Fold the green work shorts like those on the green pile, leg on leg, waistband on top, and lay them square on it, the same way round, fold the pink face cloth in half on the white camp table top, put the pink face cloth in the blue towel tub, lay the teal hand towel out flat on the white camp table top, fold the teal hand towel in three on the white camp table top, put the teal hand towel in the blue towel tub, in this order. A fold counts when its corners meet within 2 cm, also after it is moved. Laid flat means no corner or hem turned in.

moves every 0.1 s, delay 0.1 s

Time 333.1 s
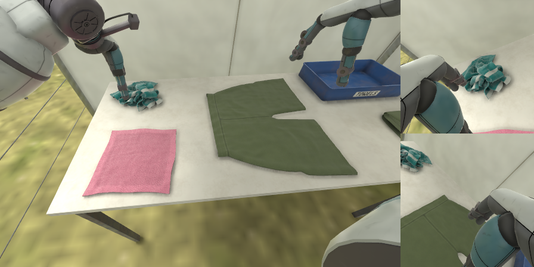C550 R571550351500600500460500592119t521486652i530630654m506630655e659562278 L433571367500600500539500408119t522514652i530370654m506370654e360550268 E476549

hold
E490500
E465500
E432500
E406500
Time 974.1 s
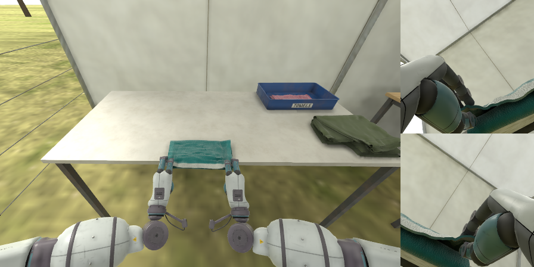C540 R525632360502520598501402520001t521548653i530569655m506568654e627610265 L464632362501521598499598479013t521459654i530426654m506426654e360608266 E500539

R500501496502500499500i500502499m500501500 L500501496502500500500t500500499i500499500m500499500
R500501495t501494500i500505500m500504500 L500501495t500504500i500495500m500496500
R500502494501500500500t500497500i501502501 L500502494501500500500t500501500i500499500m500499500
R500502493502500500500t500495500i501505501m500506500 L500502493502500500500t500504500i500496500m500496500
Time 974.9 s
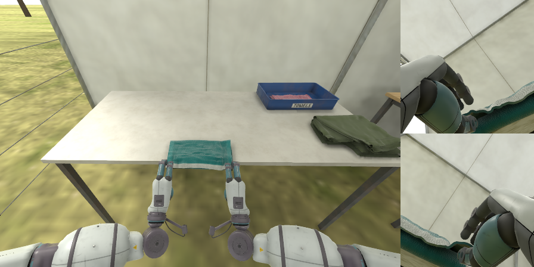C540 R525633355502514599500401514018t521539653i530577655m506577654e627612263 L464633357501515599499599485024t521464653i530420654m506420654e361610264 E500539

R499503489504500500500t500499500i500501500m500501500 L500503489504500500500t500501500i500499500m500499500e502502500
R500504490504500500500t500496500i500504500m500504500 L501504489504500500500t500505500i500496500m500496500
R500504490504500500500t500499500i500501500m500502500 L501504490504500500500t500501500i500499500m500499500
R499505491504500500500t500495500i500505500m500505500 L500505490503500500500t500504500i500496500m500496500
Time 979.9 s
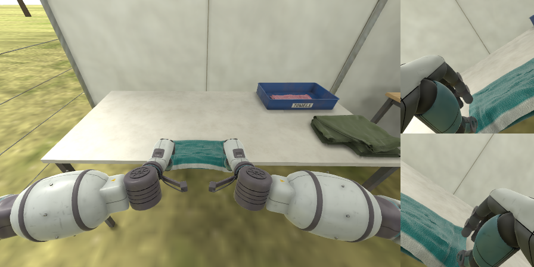C540 R523621362501586551501449586026t522536653i530581654m506583654e634591277 L466620363500586550500550414025t521463653i530419654m506417654e354587277 E500539

R501498517487500500500e495486516 L500499517487500500500
R501499517487500500500e494486516 L500498518487500500500
R500500518487500500500e493488516 L500500518487500500500
R500501519488500500500 L500501519488500500500
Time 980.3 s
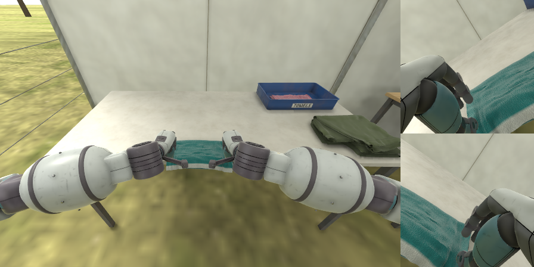C540 R523621368501595533501467595027t521534653i530581654m506582654e631585284 L466620369500594533499533406027t521466653i530418655m506418655e357583284 E500539

R500502519489500500500 L500502519489500500500
R500503518489500501500 L500503517489500500500
R500504515490500501500 L500504515490500500500
R500505512491500500500 L500505513491500499500e508493511
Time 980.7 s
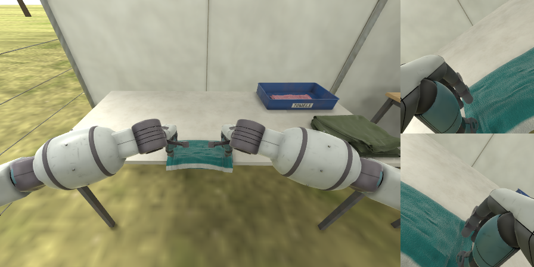C540 R523622376500599514501486599027t521534653i530581654m506582654e626582291 L466622377499599514499514401027t521466653i530418655m506418655e362579291 E500539

R500507509492500500500 L500506510492500500500
R501508507493500500500 L500508507493500500500
R501514505495500500500 L500515504495500500500
R500517504497500500500e497503502 L499517503497500500500
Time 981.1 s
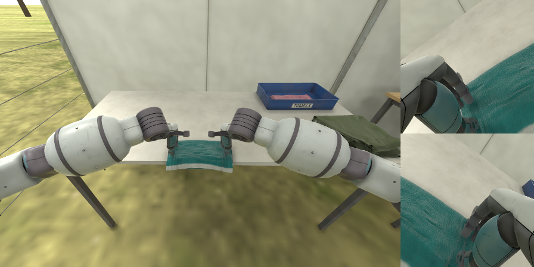C540 R523625379500600503501497600027t521534653i530581654m506582654e624582293 L466624380500600503499503400027t521466653i530418655m506418655e365578294 E500539

R500513502 L500513501
R500504501
L500500500500500500500
hold
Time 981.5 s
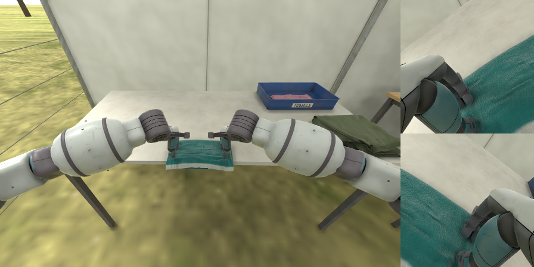C540 R523630380500600500501500600027t521534653i530581654m506582654e623582294 L466629381500600500499500400027t521466653i530418655m506418655e366580294 E500539

hold
hold
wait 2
Rt500500501i500501501m500499500
L500501500
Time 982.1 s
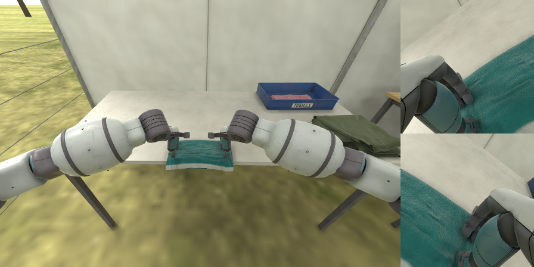C540 R523630380500600500501500600027t521534653i530581654m506582654e623582294 L466629381500600500499500400027t521466653i530418655m506418655e366580294 E500539

R500501500 L500502500
Rt500499500 Lm500500499
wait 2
R500501502 L500501502
R500501506m500501500 L500501505
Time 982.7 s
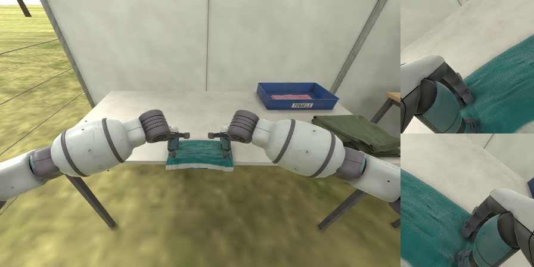C540 R523630380500600500501500600027t521534653i530582655m506581654e623582294 L466629381500600500499500400027t521466653i530418655m506418654e366580294 E500539

R500501509i500501500 L500501508m500499501
R500501510 L500501510
R500501510 L500501510i500499500
R500501510i500501500 L500501509t500500501
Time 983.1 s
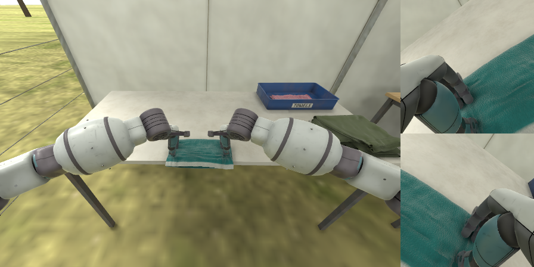C540 R523630383500600500501500600027t521534653i530581655m506582654e622582295 L466629383500600500499500400027t521466653i530419654m506418654e367580295 E500539

R500501510m501501501 L500501508
R500501510 L500501509
R500501510 L500501509
R500501510i500502500 L500501509
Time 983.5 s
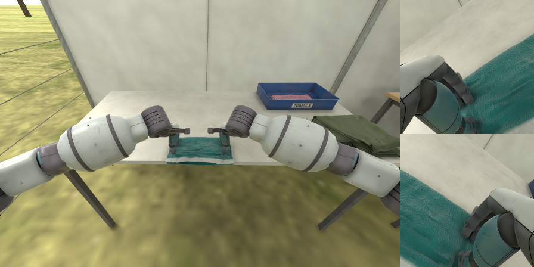C540 R523630387500600500501500600027t521534653i530581655m506582655e620582297 L466629387500600500499500400027t521466654i530419654m506418654e368580297 E500539

R501501510 L500501509
R500501510t500500499m499501500 L500501509t500500499m499499501
R500501510 L500501509i500499501
R500501510 L500501509
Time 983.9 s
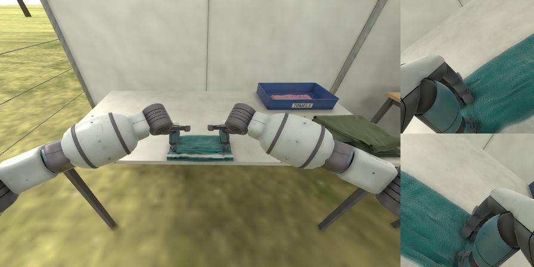C540 R523630391500600500501500600028t521534653i530582654m507582655e618582298 L466629391500600500499500400027t521466654i530418654m506418654e370580298 E500539

R500501510 L500501509
R500501510t500501500i500499500m500499500 L500501509i500499500m500499501
R500501508t500505499i500497499m500498499 L500501507m501499501
Rt501509499i500495499m500497499 L500501504
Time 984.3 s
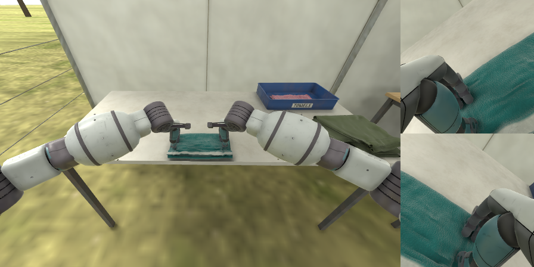C540 R523630395500600500501500600028t521534653i530582654m506582654e616582300 L466629394500600500499500400027t521466653i530418655m505418655e372580299 E500539

Rt501508499 Lm501499500
Rt501504499 Lt500499500
Rm500499500
Rt499498501i500500501
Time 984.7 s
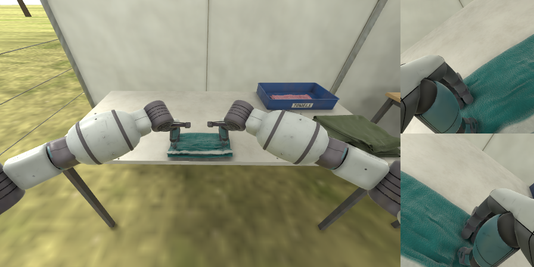C540 R523630396500600500501500600017t522541651i530577653m506579653e616582300 L466629395500600500499500400027t521466653i530418655m506418655e372580300 E500539

R500497500t499496502i500502501m500500501 L500498500
R500490500 L500490500
R500484500i500501500m500499500 L500484500m499500500
R500482500 L500482500t500501501
R500482500t500497500i500503500m500503500 L500483500i500501500
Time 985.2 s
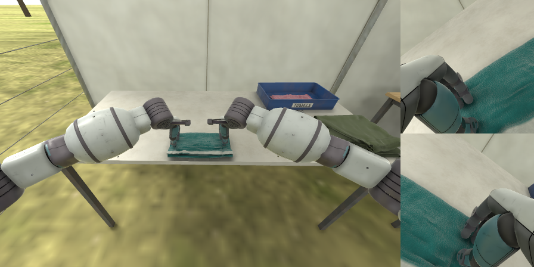C540 R523626396500600500501500600021t521537653i530579654m506579654e616581300 L466626395500600500499500400027t521465653i530417655m506417655e372579300 E500539

R500483500t500497500e501490503 L500483500t500501500e499490503
R500489500 L500489501
hold
hold
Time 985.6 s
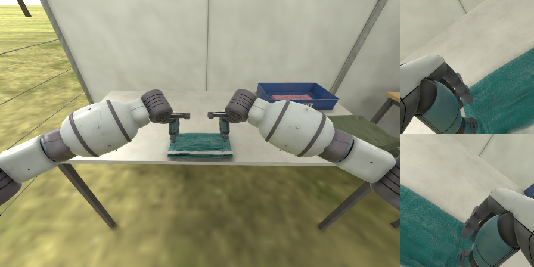C540 R523620396500600501501499600027t521535653i530582654m506582654e617578301 L466619395500600500499500400028t521466653i530418655m505418655e371576301 E500539

hold
hold
hold
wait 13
R500503500 L500503500
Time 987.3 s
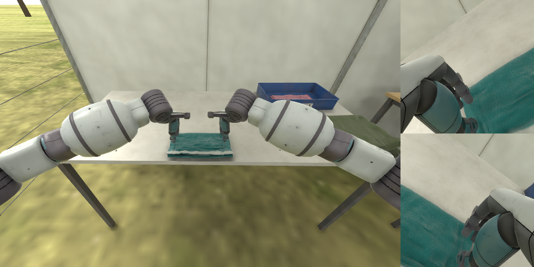C540 R523620396500600500501500600027t521534653i530582654m506582654e617578301 L466620395500600500499500400028t521466653i530418655m505418655e371576301 E500539

R500506500 L500506500
R500509499 L500509500
R500510499 L500510500
R500511500 L500510500
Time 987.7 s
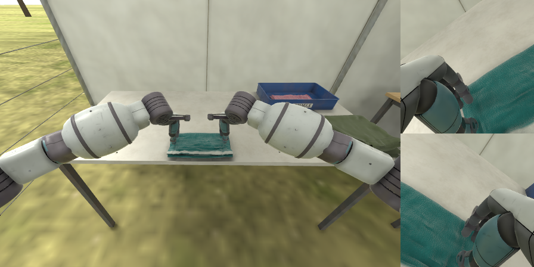C540 R523623396500600500501500600027t521534653i530582654m506582654e616579301 L466622395500600500499500400028t521466653i530418655m505418655e372577301 E500539

R501511500 L500510500
R501511499 L500511500
R500511499 L500511500
R500509500 L501509500
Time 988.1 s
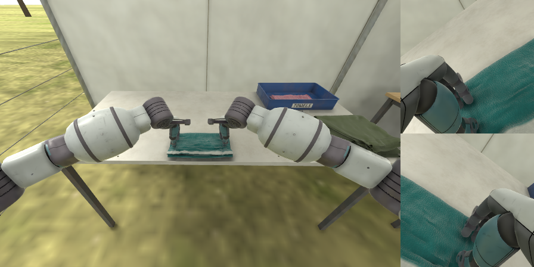C540 R524627396500600500501500600027t521534653i530582654m506582654e616581300 L466627395500600500499500400028t521466653i530418655m505418655e372579300 E500539

R500507500 L501507500
R500504500 L500504500
R500502500
Lm501500500
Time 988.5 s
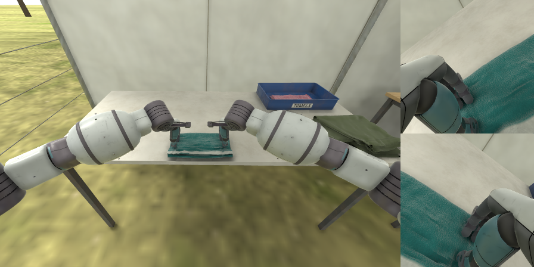C540 R524630396500600500501500600027t521534653i530582654m506582654e616583299 L466629395500600500499500400028t521466653i530418655m505418655e372581300 E500539

hold
Lm501501499
R500501500
L500501500
Rt500499500
R500501499 L500501499
R500501496t501499500 L500501496i500499499m499500500
R500501493 L500501493
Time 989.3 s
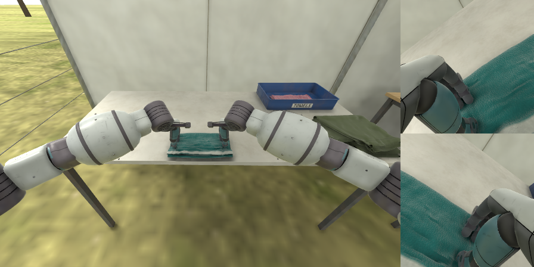C540 R524630395500600500501500600027t521534653i530582654m506582654e616583299 L466629395500600500499500400027t521466653i530418655m506419654e372581299 E500539

R500500491 L500501492
R500501491t500499500 L500501492m500499501
R500501491i500499500 L500501492t500498499
R500501491 L500501492t501494499i500502500m500501500
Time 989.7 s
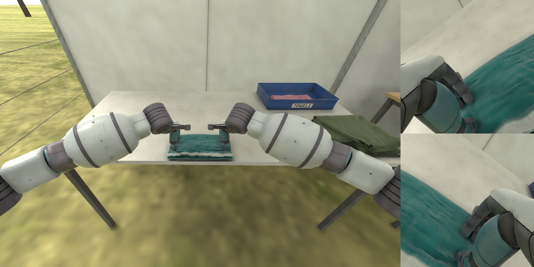C540 R524630392500600500501500600028t522534653i530582654m506582654e618584297 L466629391500600500499500400028t521466653i530417654m506418655e370582298 E500539

R500500491 L499501492t501493499i500504500m500502499
R500501491m500500501 L500501491t500494499m500503499
R499501491 L500501491
R500501491i500500501 L500501492t500499500
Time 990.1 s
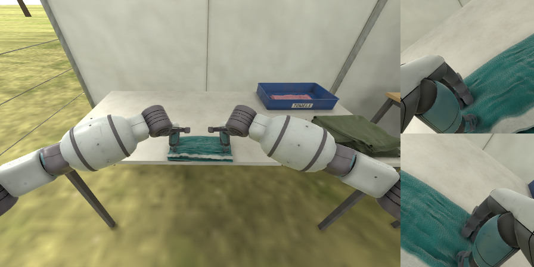C540 R524630388500600501501499600028t522534653i530582654m506582655e620584296 L466630387500600500499500400018t522459652i530421654m506420654e369582296 E500539

R500501491 L500500492t500501501i500499500
R500501491 L500500492t500503501
R500501492t499500501 L500501492
R500501492i500499499m500499499 L500501492
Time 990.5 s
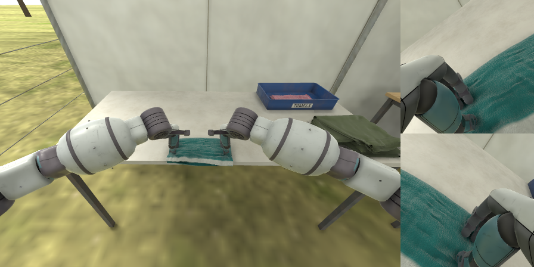C540 R524630384500600500501500600028t522534653i530582655m506582655e621585295 L466630384500600500499500400020t522460652i530420654m506420654e368582295 E500539

R499501491 L500501492
R499501491 L500501492t500502500
Rt500499500 L500501495m500500501
hold
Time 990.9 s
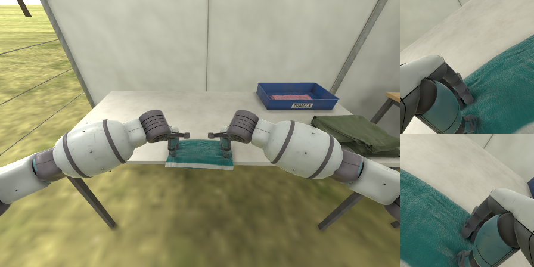C540 R523630381500600500501500600026t521534654i530581654m506581654e622585293 L466630381500600500499500400021t522462652i530420654m506420654e367583294 E500539

Rt500499499 Lt500501501
Rm500501500
R500500500 L500501500
Ri500501500
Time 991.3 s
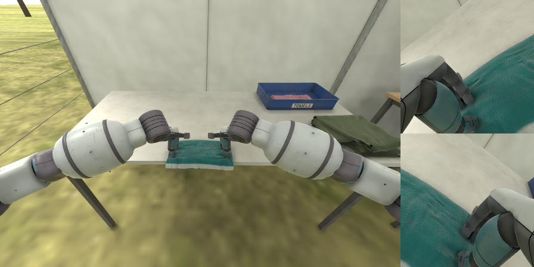C540 R523630381500600500501500600027t521534653i530581654m506581654e622585293 L466630381500600500499500400022t521463653i530420654m506420655e366583294 E500539

hold
hold
hold
R501497499502500500500m501501501 L500498499502500499500
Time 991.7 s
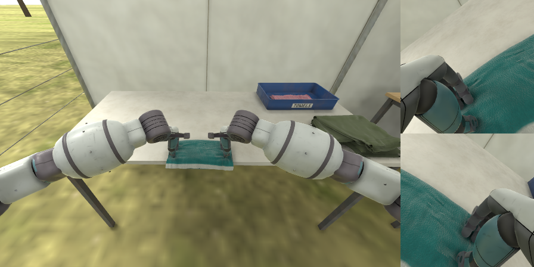C540 R523630381500600500501500600028t521534653i530582654m506582654e622585293 L466630381500600500499500400022t521462653i530420654m506420655e366583294 E500539

R501494498503500500500 L499494498504500499500
R501491496504500500500 L499492497505500500500
R501490496505500500500m499500499 L499490497505500500500
R501490495506500500500m499500499 L499490496505500500500t500501500
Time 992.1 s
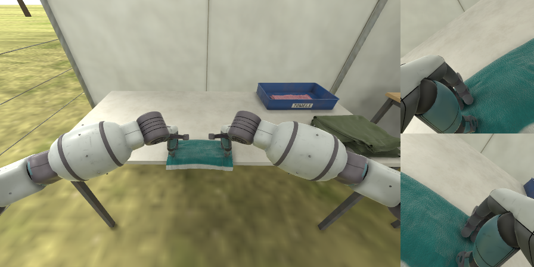C540 R524627380500600505501495600028t521534653i530582654m507583655e623585292 L466627380500600506499506400022t521463653i530420654m506420655e365583292 E500539

R501491494506500500500i500501500 L498491496506500500500t500502500i500499501m500499500
R501493493506500500500 L499493495506500500500t500504500i500498501m500497500
R501495493507500500500t500498500i500502500m500501500 L500495494507500500500t500502500i500499500m500498500
R500497491509500500500 L500498491509500500500t500504500i500498500m500496500
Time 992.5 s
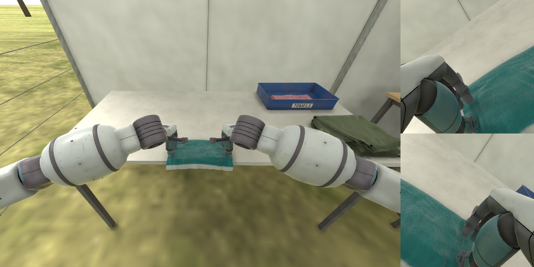C540 R524623377500599514501486599029t521534653i530583654m506583654e626585289 L465623379500599514499514401026t521465653i530418655m506419655e362583290 E500539

R500499488512500500500t500497500i500502500m500502500e509505487 L500501489512500500500t500501500i500499500m500499500e490505486
R500501485514500500500e510507484 L500501486514500500500t500503500i500497500m500497500
R500501483515500500500t501498500i500502500m500503500e510510482 L500501483515500500500t500501500i500499500m500499500
R499502480515500500500t501498500i500502500e509513481 L500502480516500500500t500504500i500496500m500497500
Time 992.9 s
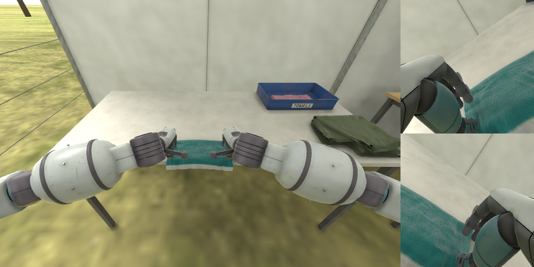C540 R524623373500595532501468595034t521531653i530585654m506585654e630587284 L465623374501595532499532405031t521468653i530416655m506416655e359585284 E500539

R500502479516500499500i500502500m500502500e508514480 L500502479516501500500t500501500i500499500m500499500
R500503478517500499500t500498500i500502500m500502500e507515479 L500502478516500500500t500504500i500496500m500497500
R499503478517500500500t500498500i500502500m500502500e506516479 L500502477517500500500t500501500i500499500m500499500
R500504478517500500500t500497500i500503500m500503500e505516479 L500503478517500500500t500504500i500496500m500496500
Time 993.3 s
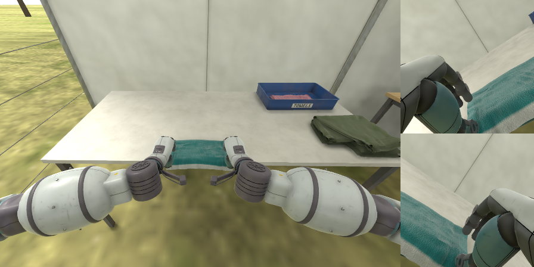C540 R524623365500584554501446584038t521529653i530587654m506587654e633593275 L465623366501584554499554416037t521470653i530413655m505413655e355591275 E500539

R500504479517500499500i500502500e503516479 L499504479517500500500t500501500i500499500m500499500
R499505481518500499500t500496500i500503500m500503500e501517480 L500505481518500500500t501504500i500496500m500496500
R499507482519500500500t500498500e500518480 L500508482519500500500t501501500i500499500m500499500
R500513483519500500500t500496500i500503500m500503500e498519481 L500513483519500500500t500504500i500497500m500496500
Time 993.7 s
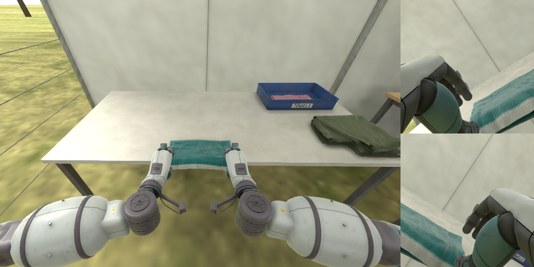C540 R524623357501568573501427568044t521526653i530590655m506591654e635600267 L465623358502568573499573432042t521473653i530410655m505410655e353597266 E500539

R500517483519500500500t500498500e496519482 L500516484520500500500t500501500i499500500m500499500
R500520484520500499500t500496500i500503500m500503500e494520484 L500519485520500500500t500504500i500496500m500496500
R499522486520500499500t500498500e491520487 L500522486519499500500t500501500i500499500m501500500
R499522489519500500500t500496500i500504500m500504500e489520491 L500522489519499500500t500504500i500496500m500497500
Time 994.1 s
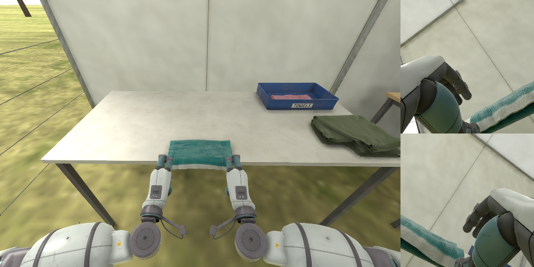C540 R524628351501545590500410545051t521523653i530593655m506594654e634607259 L465628352502545589500590455048t521476653i530408655m505407655e354605258 E500539

R500520492519500500500t500498500i500502500m500502500e487518494 L500521492519500500500t500501500i500499500m500500499
R500518496517500500500t500496500i500503500m500503500e487516498 L500518496517500501500t500504500i500496500m500496500
R500515501514500500500t500498500i500501500m500501500e486513502 L500515501515500501500t500501500i500499500m500499500
R500514506512500500500t500497500i500503500m500503500 L500513506512500500500t500504500i500497500m500496500
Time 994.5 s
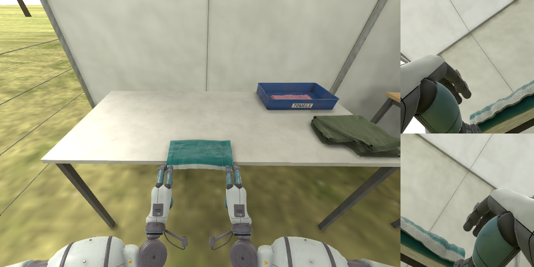C540 R524635348500520598501402520057t521519653i530597655m505597654e629615256 L465635349501520598499598480053t521478653i530405655m506405654e359613256 E500539

R500512509511500499500i500502500m500501500 L500512509511500500500t500501500i500499500m500499500
R500509511510500500500t500498500i500503500m500502500 L500510510510500500500t500504500i500496500m500496500
R500506511509500500500 L500507511509500500500t500504500m500497500
R500503511506501500500 L500503511
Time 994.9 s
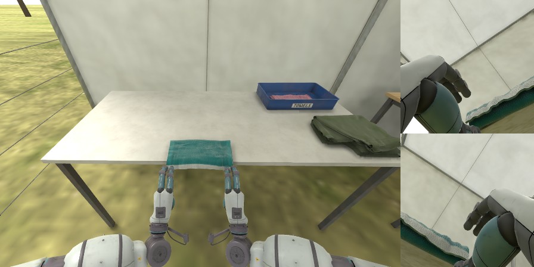C540 R524639352500504600500400504061t521517653i530599655m505599654e624619258 L465639353502503600499600497059t521481653i530402655m506402655e365618258 E500539

R500501511 L500501511502500500500
R501500512 L500499511
R500500511 L500499512
R500500511 L500500512e503498507
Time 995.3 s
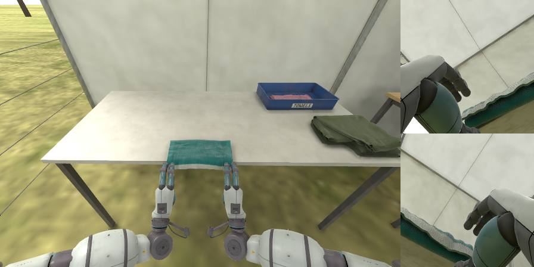C540 R524639357501500600500400500062t521517653i530600655m505599654e621620261 L465639358502500600500600500063t521484653i530401655m506400655e368619260 E500539

R500500511 L500500512e503498508
R500500512 L500500511
R500500511e498497508 L500501511
R501499511 L500500511
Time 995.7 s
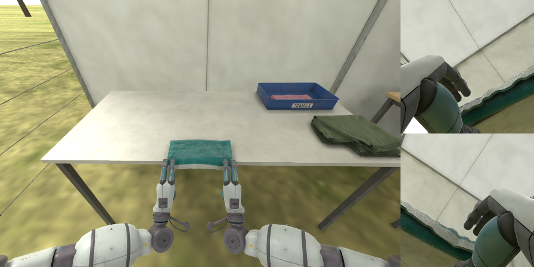C540 R524639361501500600500400500062t521517653i530600655m505599654e619620263 L465639363502500600499600500063t521484653i530401655m506400655e369619263 E500539

R501500510 L500499510
R500501509 L500500509
R500500508 L500500508
R500500506 L500500505
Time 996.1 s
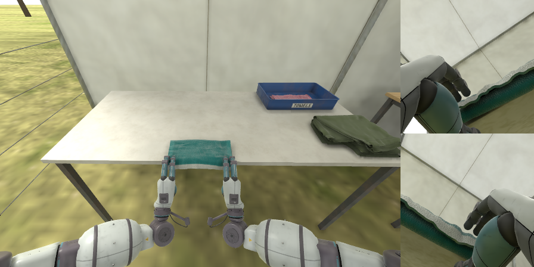C540 R524639366501500600500400500062t521517653i530600655m505599654e618620265 L465639367502500600499600500063t521484653i530401655m506400655e370619265 E500539

L500500502
hold
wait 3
R500497499i500499500 L500498499t501499500i500501500m500501500
R500495498t501501500i500498500m500499500 L500495498500499500500t501498500i500502500m500502500
